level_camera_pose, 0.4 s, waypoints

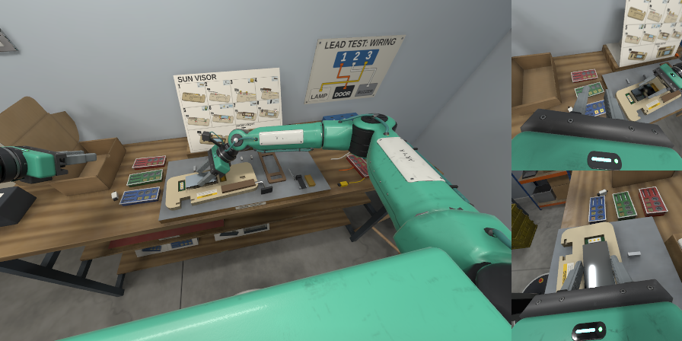R -201 493 413, -74 63 -23, -29 1 96, 54. L -458 321 339, 18 59 79, 97 1 -23, 30. Base. Head -12 48. Camera 561, 0 74 67, 100 0 0
R450623353426563477471501596054 L386580335518559579597501477030 B500500500 E500500

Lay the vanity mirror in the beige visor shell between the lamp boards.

R451624353425563478471499596044
